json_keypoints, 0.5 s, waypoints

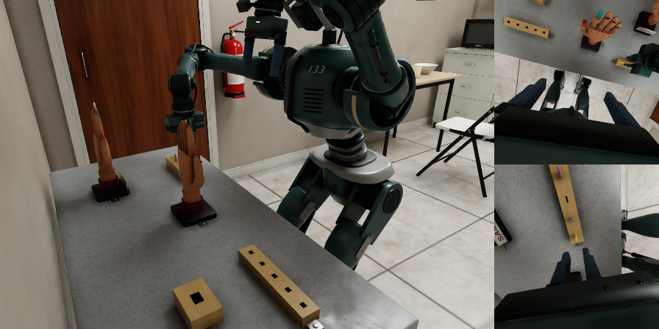R 397 -216 116, 0 2 -100, -100 -1 0, 24. L 270 19 384, 19 1 -98, 5 -100 0, 109. Base. Camera 740 773 510, -45 -80 -40, -87 50 -3
{"right": {"points": [396.5, -217.7, 236.4, 419.1, -215.4, 116.6, 375.0, -215.8, 116.4]}, "left": {"points": [247.0, 17.5, 501.6, 273.2, -45.8, 383.7, 266.6, 83.6, 384.0]}, "base": [0.0, 0.0, 0.000]}

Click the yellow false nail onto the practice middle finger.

{"right": {"points": [393.3, -229.4, 191.8, 416.3, -228.0, 71.9, 372.2, -228.5, 71.6]}, "left": {"points": [247.0, 17.5, 501.6, 273.2, -45.7, 383.7, 266.6, 83.7, 384.0]}, "base": [0.0, 0.1, 0.000]}
